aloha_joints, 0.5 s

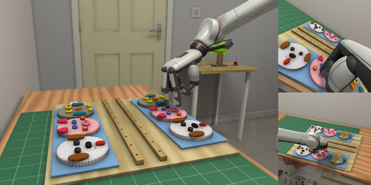R joints 41 2 119 39 49 -88, 533 -215 71, 8 13 -99, 100 3 9, 0, tips 30 62 114, 25 66 176, 9 62 105, -14 57 94, -32 55 85. Torso joints 270. Base. Camera 909 497 321, -30 -92 -26, -95 31 1
[0.708, 0.028, 2.083, 0.683, 0.851, -1.533, 0.00, 0.030, 0.062, 0.114, 0.025, 0.066, 0.176, 0.009, 0.062, 0.105, -0.014, 0.057, 0.094, -0.032, 0.055, 0.085, 0.270, 0.000, 0.000, 0.000]

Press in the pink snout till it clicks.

[0.748, 0.084, 2.065, 0.714, 0.858, -1.609, 0.00, 0.030, 0.063, 0.115, 0.025, 0.068, 0.177, 0.009, 0.062, 0.105, -0.015, 0.057, 0.094, -0.032, 0.055, 0.085, 0.270, 0.000, 0.000, 0.000]
